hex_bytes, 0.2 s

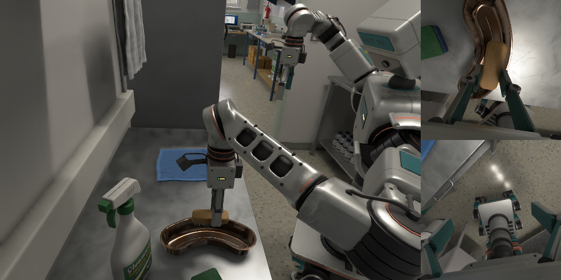R 302 299 954, 0 100 0, 43 0 90, 144. L 42 483 491, 0 100 0, -2 0 100, 35. Camera 1474, 3 48 88, 100 -6 0

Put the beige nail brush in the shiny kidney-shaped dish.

80080180080080080000081580582E8018007F1E3A
